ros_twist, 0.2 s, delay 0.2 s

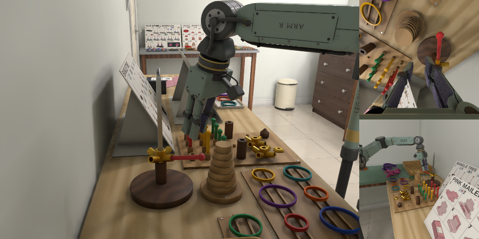R 696 -252 155, 3 -27 -96, 100 9 0, 27. Base. Camera 1105 224 399, -57 -75 -34, -80 60 0

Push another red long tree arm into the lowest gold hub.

twist: {linear: {x: -0.102, y: -0.165, z: -0.006}, angular: {x: 0.01, y: 0.00, z: -0.66}}
gripper: {position: 0.027}
cmd_vel: {linear: {x: 0.000, y: 0.000}, angular: {z: 0.00}}
